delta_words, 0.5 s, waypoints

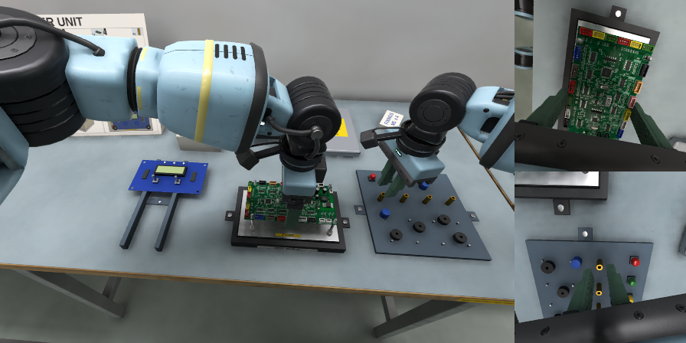R 278 432 322, 1 100 0, -18 0 98, 21. L 65 414 275, -2 100 0, 7 0 100, 88. Base. Head 4 50. Camera 1291, 0 77 64, 100 0 0

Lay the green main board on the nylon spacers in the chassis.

R right 0 tipaway 0 L right 1 down 3 tipaway 0 close 8 B500500500
